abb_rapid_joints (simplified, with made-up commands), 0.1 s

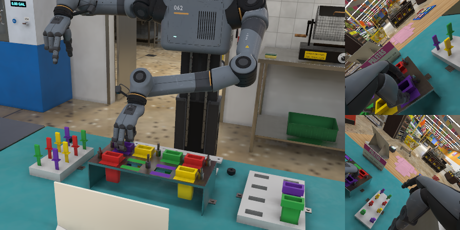R joints -33 83 35 134 70 -64 35, 463 -393 370, 0 0 -100, 100 0 0, 71, tips 17 -13 122, 29 105 124, 6 44 75, -13 40 67. L joints 51 11 -78 81 15 -74 84, 542 -134 115, 0 1 -100, -100 8 0, 27, tips 17 -25 123, 26 -69 124, 6 -69 124, -13 -42 57. Torso joints 840. Base. Camera 1538 260 622, -91 -22 -35, -25 97 4
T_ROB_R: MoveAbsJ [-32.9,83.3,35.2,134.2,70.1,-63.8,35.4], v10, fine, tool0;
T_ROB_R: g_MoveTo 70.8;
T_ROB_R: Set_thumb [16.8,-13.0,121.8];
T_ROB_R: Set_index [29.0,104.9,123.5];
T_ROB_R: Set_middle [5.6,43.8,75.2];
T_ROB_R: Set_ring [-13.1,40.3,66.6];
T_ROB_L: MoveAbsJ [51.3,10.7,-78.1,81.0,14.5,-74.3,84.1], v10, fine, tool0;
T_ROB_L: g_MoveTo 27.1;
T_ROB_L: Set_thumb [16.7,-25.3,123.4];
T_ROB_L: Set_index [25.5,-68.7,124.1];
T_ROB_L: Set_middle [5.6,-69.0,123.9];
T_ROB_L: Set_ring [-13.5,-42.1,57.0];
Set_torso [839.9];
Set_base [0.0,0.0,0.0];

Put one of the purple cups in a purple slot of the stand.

T_ROB_R: g_MoveTo 70.9;
T_ROB_R: Set_thumb [16.8,-12.7,121.9];
T_ROB_R: Set_index [29.1,105.0,123.5];
T_ROB_R: Set_middle [5.6,43.6,75.7];
T_ROB_R: Set_ring [-13.0,40.3,66.4];
T_ROB_L: MoveAbsJ [51.3,10.7,-78.1,81.0,14.5,-74.1,84.2], v10, fine, tool0;
T_ROB_L: g_MoveTo 22.5;
T_ROB_L: Set_thumb [16.7,-26.7,123.4];
T_ROB_L: Set_index [25.5,-68.2,124.1];
T_ROB_L: Set_middle [5.6,-68.5,123.9];
T_ROB_L: Set_ring [-13.2,-41.3,57.4];
